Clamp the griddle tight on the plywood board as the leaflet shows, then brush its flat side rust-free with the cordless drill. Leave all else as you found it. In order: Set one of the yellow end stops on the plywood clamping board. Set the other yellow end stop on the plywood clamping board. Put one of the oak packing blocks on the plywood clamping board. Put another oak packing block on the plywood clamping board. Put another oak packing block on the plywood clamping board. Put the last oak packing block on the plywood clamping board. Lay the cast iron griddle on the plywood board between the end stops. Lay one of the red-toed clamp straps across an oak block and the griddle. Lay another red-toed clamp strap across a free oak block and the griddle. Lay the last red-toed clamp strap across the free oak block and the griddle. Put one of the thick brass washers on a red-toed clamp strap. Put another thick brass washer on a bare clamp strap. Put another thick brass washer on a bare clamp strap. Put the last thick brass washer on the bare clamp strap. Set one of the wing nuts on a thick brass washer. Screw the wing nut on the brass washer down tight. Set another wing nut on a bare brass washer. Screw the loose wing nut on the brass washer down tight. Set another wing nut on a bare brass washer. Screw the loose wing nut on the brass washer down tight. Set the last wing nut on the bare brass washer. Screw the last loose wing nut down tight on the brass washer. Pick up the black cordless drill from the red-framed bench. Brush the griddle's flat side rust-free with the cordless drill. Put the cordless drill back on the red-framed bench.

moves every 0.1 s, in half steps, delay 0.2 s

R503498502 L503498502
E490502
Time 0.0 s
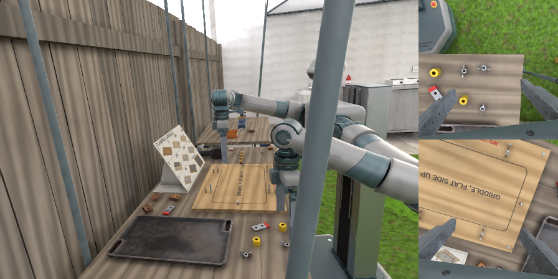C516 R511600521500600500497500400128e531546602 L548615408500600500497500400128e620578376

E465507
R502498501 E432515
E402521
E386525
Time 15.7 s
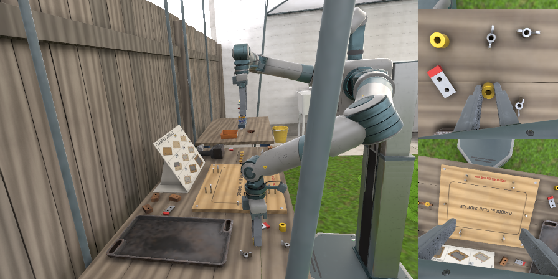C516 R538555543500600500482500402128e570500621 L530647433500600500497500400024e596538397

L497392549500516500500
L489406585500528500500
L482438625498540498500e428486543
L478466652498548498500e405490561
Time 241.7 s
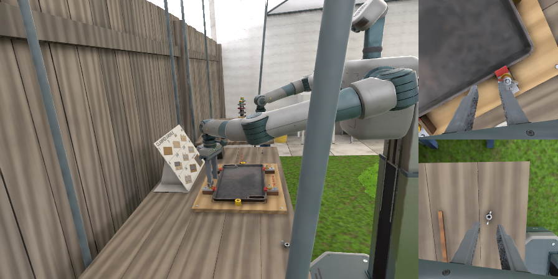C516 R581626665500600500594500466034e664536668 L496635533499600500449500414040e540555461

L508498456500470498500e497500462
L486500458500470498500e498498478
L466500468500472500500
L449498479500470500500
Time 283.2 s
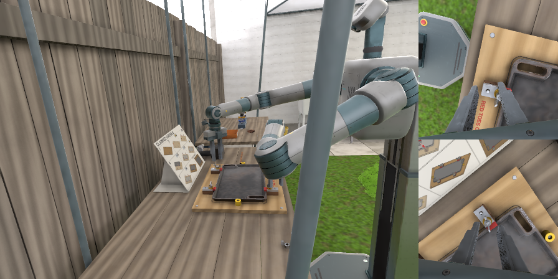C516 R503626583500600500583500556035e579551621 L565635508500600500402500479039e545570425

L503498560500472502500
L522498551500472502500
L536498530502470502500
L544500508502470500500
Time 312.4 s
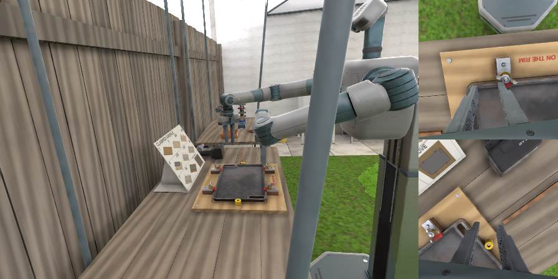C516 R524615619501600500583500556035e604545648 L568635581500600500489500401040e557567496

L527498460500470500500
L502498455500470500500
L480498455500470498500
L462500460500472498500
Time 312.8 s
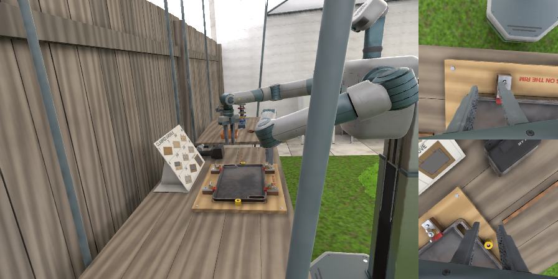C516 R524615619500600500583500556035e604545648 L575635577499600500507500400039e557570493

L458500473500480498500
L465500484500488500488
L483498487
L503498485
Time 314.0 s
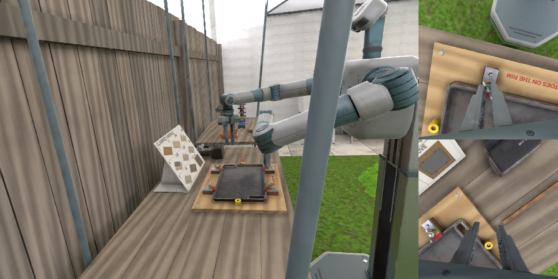C516 R524615619500600500583500556035e604545648 L570635570500600500521500402013e554572487

hold
L502498498500516500500
L502498498500536500500
L502498498500574500500e489472504
L503498495500606500500
L503498495500630500497
L501498496500642500496
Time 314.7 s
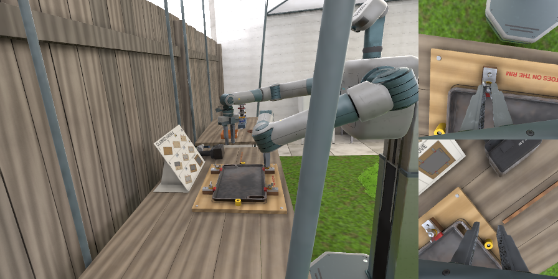C516 R524615619500600500583500556035e604545648 L570635570500600500504500400013e554571487

L501498496498646502500
L501498496500648500504e487458508
L502498498500648500500
L500498498500648500500
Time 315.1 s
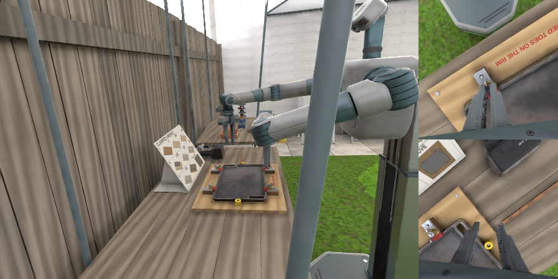C516 R524615619500600500583500556035e604545648 L570635570500600500436500423008e551565487

L500498498500648500500
L500498498500648502500
L502498500500648502500e493464507
L502498500500648502500
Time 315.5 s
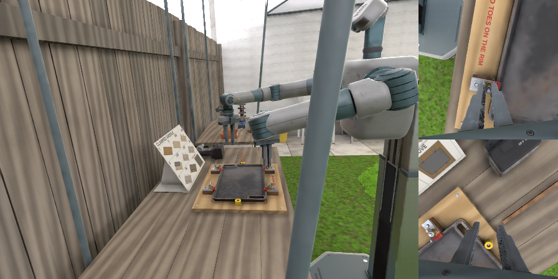C516 R524615619500600500583500556035e604545648 L570635570501600500400501493013e550559488

L502498500500650500500
L502498500500650500500
L504498499500650500496
L504498499500646500500
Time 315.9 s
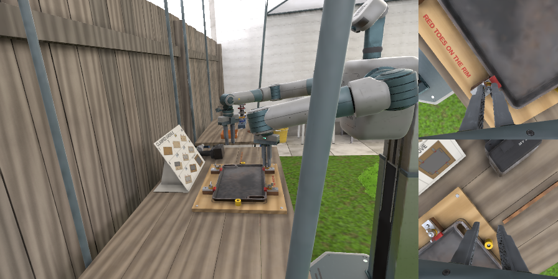C516 R524615619500600500583500556035e604545648 L569635570500600500432500573016e548552489

L504498497500624500500e499480506
L504498497500596500500
L502498498500486500492
hold
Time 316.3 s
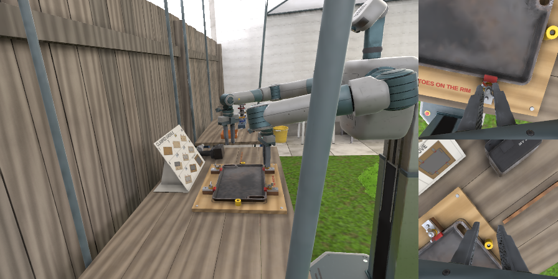C516 R524615619500600500583500556035e604545648 L569635570500600500497500600019e548549490

hold
hold
hold
R483506495500484500540 L502498498500500500522
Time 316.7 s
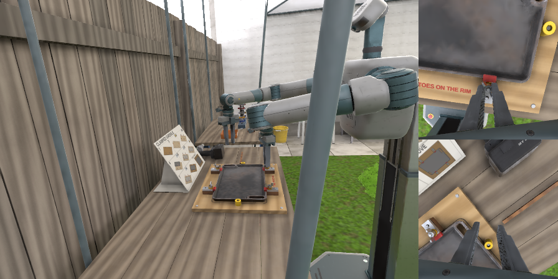C516 R524615619500600500583500556035e604545648 L570635570500600500486500599014e548550490

R462514495500466500540
R437526491500442500540
R421534490500426500525 L499494496
R410540488500418502500 L499472492500498500500
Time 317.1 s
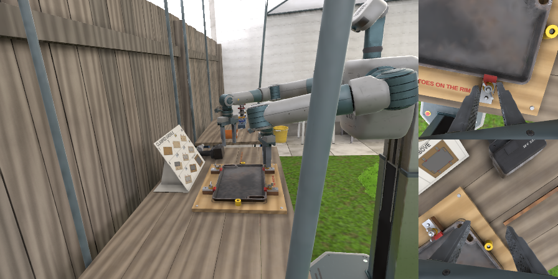C516 R522616619501600500579500561075e602545647 L570635570500600500484500599035e548550490

R408540488500416502500 L497448482500492500540
R419536489500424502500 L490432447502474502540
R435528490500436502500 L483428410502454500517
R458516493502458502500 L475434374500434500500
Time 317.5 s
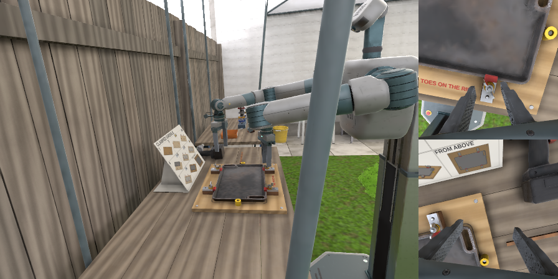C516 R509622618501600499548500588100e591547637 L569632570500600500483500598065e548549489

L471440355500424500500
L469446345500418500500e461474353
L467446343500416500500e467470345
R502498498 L469448341498416498500
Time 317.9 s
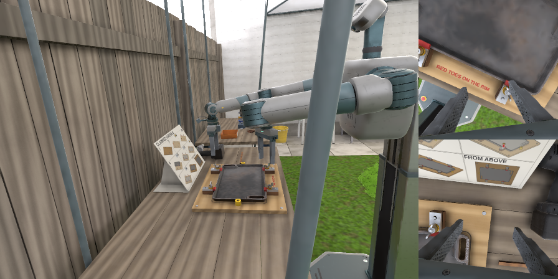C516 R500626616501600500521500598100e584548629 L566622554500600501455499589082e540544473

L469448341498416498500
L468448339498416498500
L466448339500416498500
L467448341500416498500
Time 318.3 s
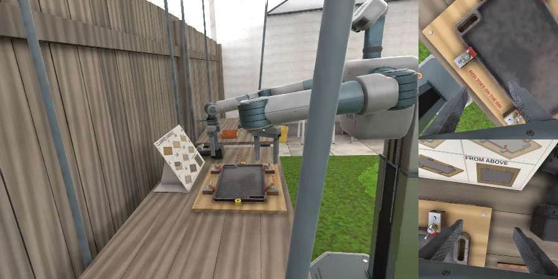C516 R500626617501600500520500598100e584549629 L560614529499600501420499560082e536539448

L468448339500416498500
L469448341498416498500e540462332
L469448341498416498500
L469448343498416500500
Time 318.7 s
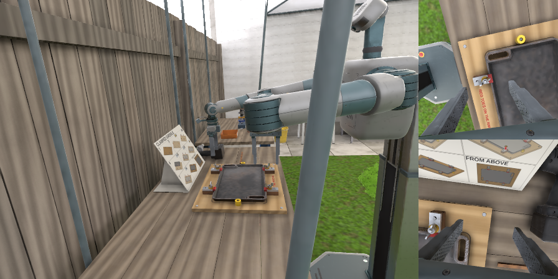C516 R500626616501600500521500598100e584549629 L554606505500600501402499518082e538535421

L469448343498416500500
L469448343498416500500
L467448343500416498500
L469448343500416498500
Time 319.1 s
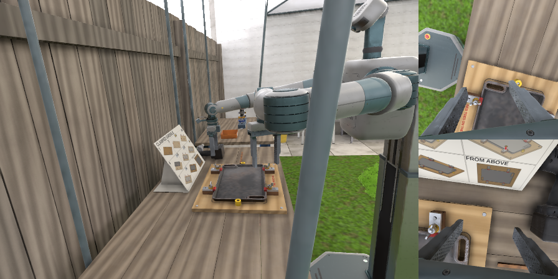C516 R500626616501600500521500598100e584549629 L549598480500600501404500473082e547529395

L467448343500416500500
L469448343498416500500e606480389
L469448345498416500500e604482404
L467448345498418500500e601484416
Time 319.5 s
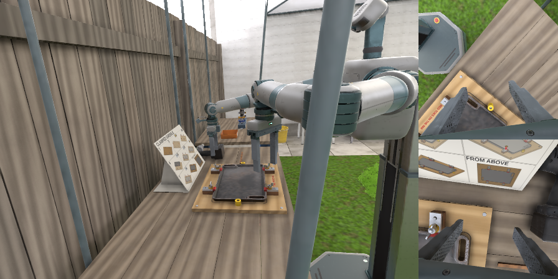C516 R500626616501600500521499598100e584549629 L543590455500600501426501432082e563526372

L471450351500420500500
L473454367500428500500
L480462390498440500500
L487474427498460500500
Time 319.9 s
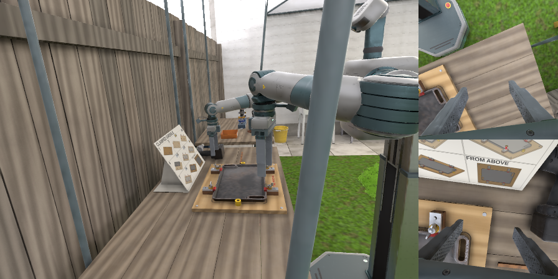C516 R500626616501600500521499598100e584549629 L538582431500600501464501407082e580523357

hold
hold
hold
hold
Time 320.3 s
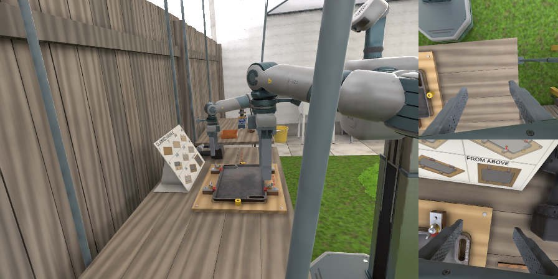C516 R500626616501600501521499598100e584549629 L535577416500600501490501401082e588523351

hold
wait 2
L503498504
hold
hold
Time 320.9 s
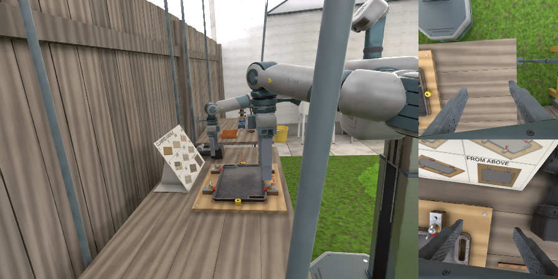C516 R500626616501600501521499598100e584549629 L534577416500600500491500400082e588523351

hold
hold
B502497500
B507489500
B515478500
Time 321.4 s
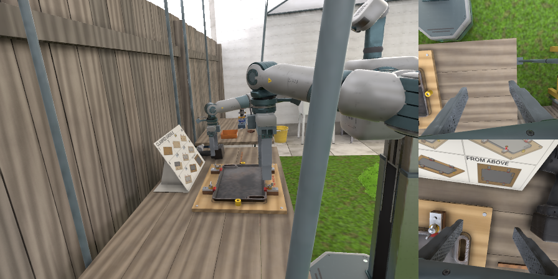C516 R500626616501600500521499598100e584549629 L534577416500600500490500400082e588523351

R499504508498500500500 L500496510 B523467500
B529458500
B533452500
B534450500
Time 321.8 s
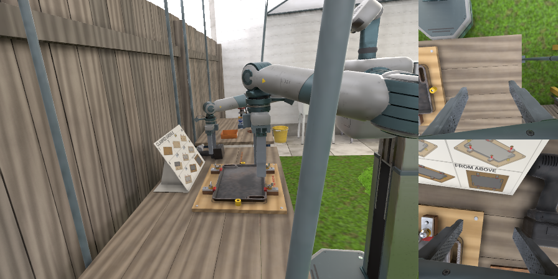C516 R496625625500600501521499598100e579549638 L531577425499600501490501400082e584523361

B534451500
B531454500
B527460499
B521469499
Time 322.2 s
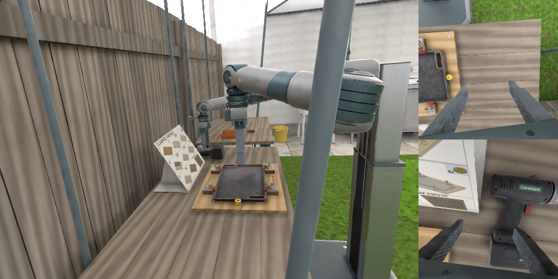C516 R485627650500600500521500598100e569549662 L520577450500600500490500400082e574523384

B514480500
B506491500
hold
hold
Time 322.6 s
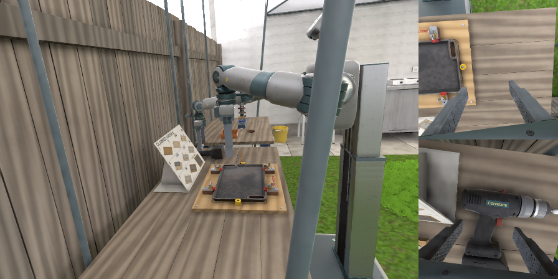C516 R478627666501600500521500598100e563549678 L513577466500600499490499400082e567523400

hold
hold
hold
hold
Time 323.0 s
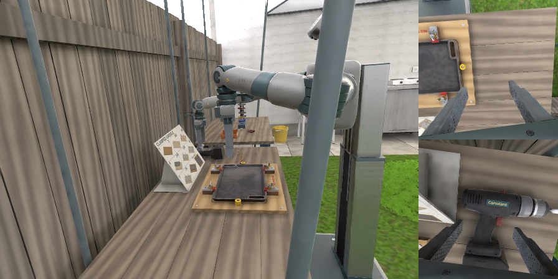C516 R479625665500600500521500598100e563549678 L514577464499600500490500400082e567523400

hold
hold
hold
hold
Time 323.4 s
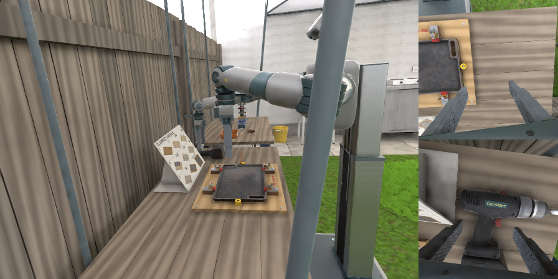C516 R478626666500600500521500598100e563549678 L513577466500600500490500400082e566523400

hold
R504520499500500500484
R504542499500498500500
R506560499
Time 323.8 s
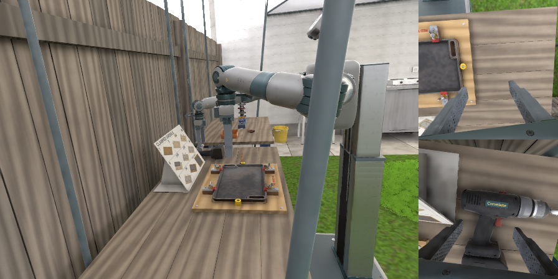C516 R478626666500600500521500598100e562549678 L513577465500600500490500400082e567523400

R504566499
R504566499
R504560499
R502554502
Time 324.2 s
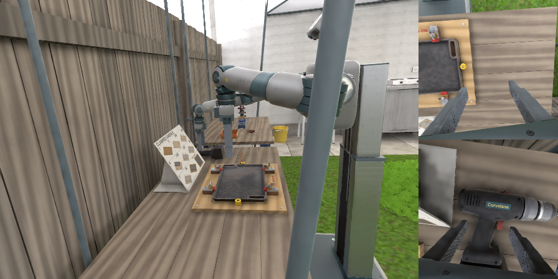C516 R479634665501600500520500598084e562553676 L513577465500600500490500400082e567523400

R502550500
R502548500
R504546499
R504532501
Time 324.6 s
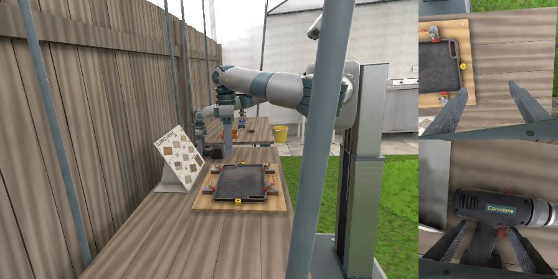C516 R479644665501600500520500598084e561558673 L513577465500600500490500400082e567523400

R502516502
hold
R502500502500500502460
R502500500500500502460
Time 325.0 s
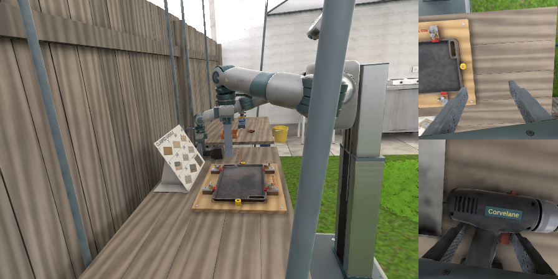C516 R479649665501600500520500598084e561560671 L513577465500600500490500400082e567523400

R502498498498500500460
R502498498500500500490
R502498498500500500490
R502498498500500500490
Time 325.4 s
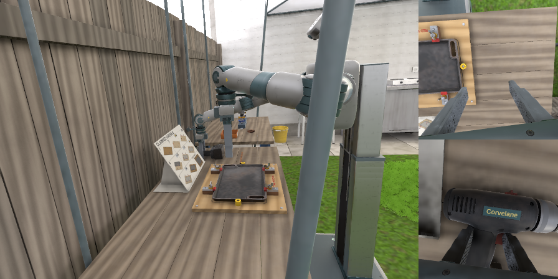C516 R479650666500600500520500598051e561560672 L513577465500600500490500400082e567523400

hold
hold
hold
hold
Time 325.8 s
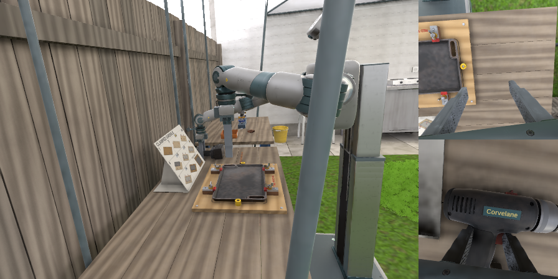C516 R479650666500600500520500598051e561561672 L513577465500600500490500400082e567523400

hold
R502494500
R504476499
R504452499
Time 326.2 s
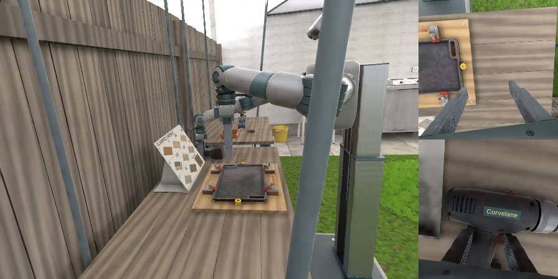C516 R479650665500600500519500598051e561560671 L513577465500600500490500400082e567523400

R502426500
R502402502500500500500
R504382501
R504386499
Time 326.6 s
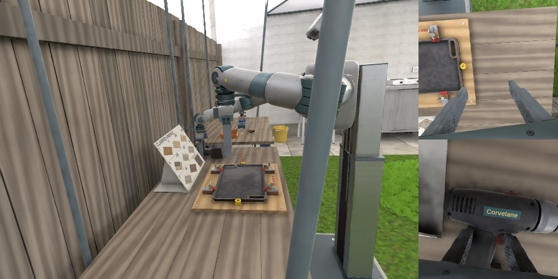C516 R479647665499600500520500598051e563559674 L512577466500600500490500400082e567523400

R502394500
R502410500
R502434502
hold
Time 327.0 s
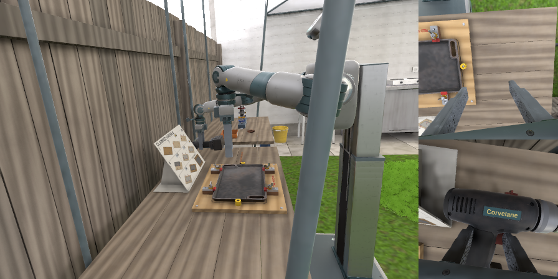C516 R479630665499600499520501598051e564550679 L513577466500600500490500400082e567523400

hold
R504482499
hold
R504484499503500495500
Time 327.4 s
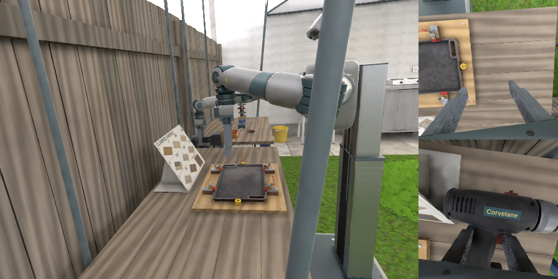C516 R479625665499600499520501598051e564548680 L513577466500600500490500400082e567523400

hold
hold
hold
hold
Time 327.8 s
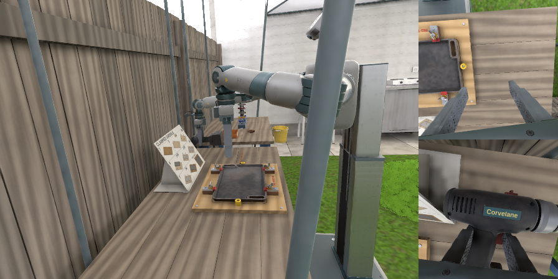C516 R478625666499600499520501598051e563548679 L513577466500600500490500400082e567523400

hold
R506486499
hold
hold
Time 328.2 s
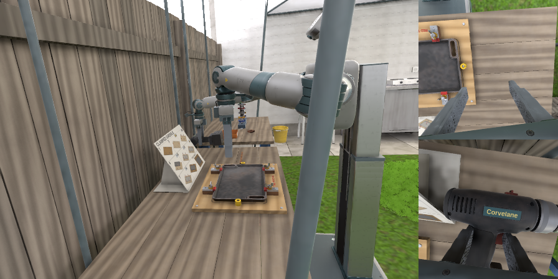C516 R478625665500600500520500598051e563548679 L513577466500600500490500400082e567523400

R506484499
hold
hold
hold
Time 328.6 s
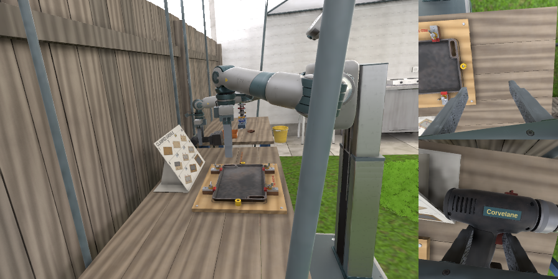C516 R479625665500600500520500598051e563548679 L513577466500600500490500400082e567523400

hold
hold
B497500500
B487501500
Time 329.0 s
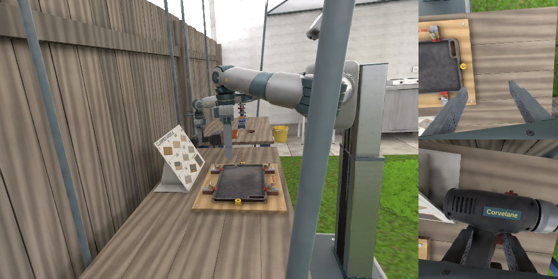C516 R479625665500600500520500598051e564548679 L513577466500600500490500400082e567523400

B472502500
R513480495504500497500 B458504500
R516476497 B449505501
B445505501
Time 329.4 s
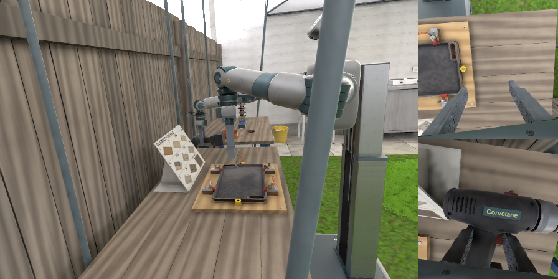C516 R483626664500600499520500598051e569548678 L517578465500600500490500400082e572523398

B448504501
B457504500
B472503500
B488501500
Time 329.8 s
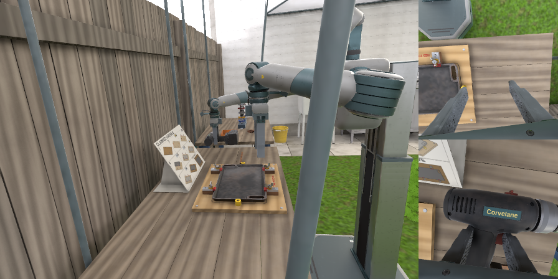C516 R507623657500600500519500598051e591548671 L542576457499600500491500400082e595523392

hold
hold
hold
hold
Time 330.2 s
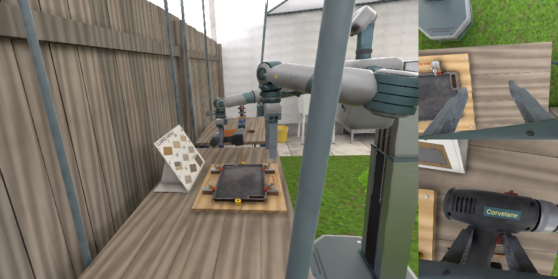C516 R513625655500600500519500598051e597548668 L548577455500600500491500400082e601523390

hold
hold
hold
R502490498
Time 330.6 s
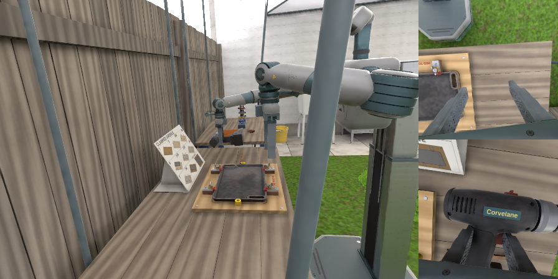C516 R513624655500600500519500598051e597548669 L548577456500600500491500400082e602523390

hold
hold
hold
hold
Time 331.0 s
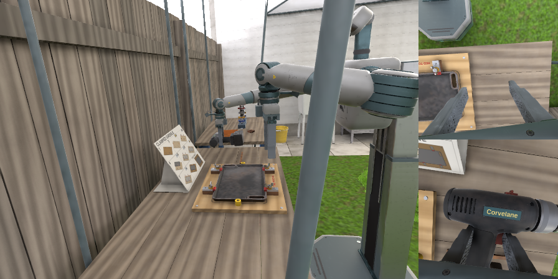C516 R513625655500600500519500598051e597548669 L547577456500600500491500400082e602523390

hold
hold
hold
R513476469496498499500
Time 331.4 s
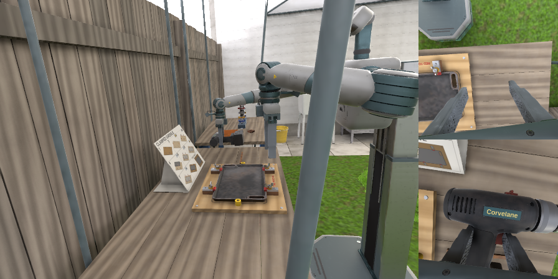C516 R513625655500600500519500598051e597548669 L548577456500600500491500400082e602523390

R521464439490498500500
R530452407482496499500
R534444388478496500500
R537442379474494501500
